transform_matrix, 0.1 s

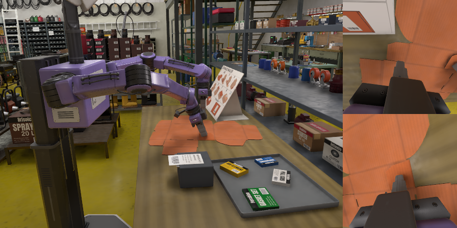R 602 45 23, 37 16 -92, -10 -97 -21, 0. L 611 277 74, 0 -7 -100, -5 -100 7, 0. Base. Camera 527 -1191 486, -6 96 -28, 100 5 -3
right matrix: 0.925 -0.102 0.365 0.602 -0.170 -0.972 0.160 0.045 0.339 -0.210 -0.917 0.023; gripper: 0.000
left matrix: 0.999 -0.054 0.001 0.611 -0.053 -0.996 -0.066 0.277 0.004 0.066 -0.998 0.074; gripper: 0.000
base: 0.000 0.000 0.000

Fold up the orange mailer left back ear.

right matrix: 0.927 -0.102 0.362 0.603 -0.170 -0.972 0.160 0.047 0.336 -0.209 -0.918 0.015
left matrix: 0.999 -0.053 0.002 0.614 -0.053 -0.999 -0.007 0.326 0.003 0.007 -1.000 0.062
